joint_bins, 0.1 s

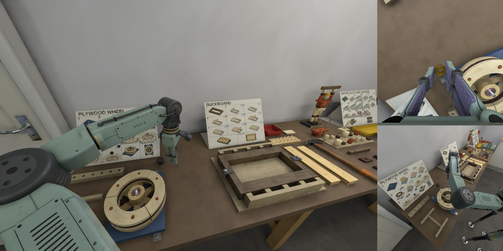R joints -51 110 80 106 -112 -93 -120, 686 -45 119, 1 0 -100, -89 46 -1, 24. Torso joints 579. Base. Camera 245 -19 534, 85 -19 -49, -21 -98 0

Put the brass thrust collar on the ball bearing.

114 127 124 137 126 128 133 27 128 128 128 128
